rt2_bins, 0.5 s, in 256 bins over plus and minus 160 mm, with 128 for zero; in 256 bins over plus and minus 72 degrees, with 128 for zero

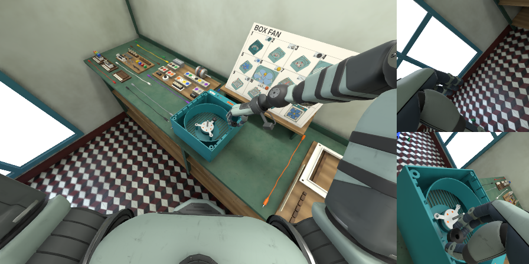R 465 -148 173, 1 1 -100, 34 94 1, 18, tips 13 24 105, 20 55 105, 5 54 105, -8 36 47. L 137 580 175, 0 1 -100, -63 -78 -1, 81, tips 13 10 103, 18 -89 104, 3 -89 105, -11 -90 102. Base. Head 2 57. Camera 116 -10 639, 54 3 -84, 4 -100 -1

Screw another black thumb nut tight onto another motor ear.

0 130 133 128 127 128 128 244 128 128 128 128 128 128 128 128 128 128 128 128 130 133 125 127 128 128 0 128 128 128 128 128 128 128 128 128 128 128 128 173 189 145 128 128
